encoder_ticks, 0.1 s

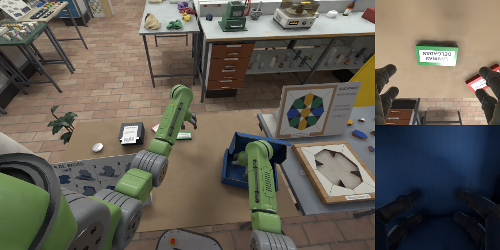R joints -3 -20 56 59 27 -96 -53, 520 -180 23, 26 -1 -97, 7 100 1, 50, tips 19 -33 147, 18 33 147, -18 33 147, -18 -32 147. L joints -5 17 36 52 36 -118 -31, 629 165 115, 17 5 -98, -26 96 0, 118, tips 18 67 147, 18 -67 147, -18 -68 146, -18 68 146. Torso joints 765. Base. Camera 105 17 806, 60 14 -79, 22 -97 0
2011,1817,2681,2722,2359,960,1440,50,19,-33,147,18,33,147,-18,33,147,-18,-32,147,1991,2237,2461,2643,2459,709,1699,118,18,67,147,18,-67,147,-18,-68,146,-18,68,146,765,0,0,2048

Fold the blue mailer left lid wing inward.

1996,1813,2683,2724,2354,962,1456,53,19,-31,147,18,37,148,-18,33,147,-18,-33,147,1992,2248,2442,2631,2449,731,1687,119,18,67,147,18,-67,147,-18,-68,146,-18,68,146,765,0,0,2048
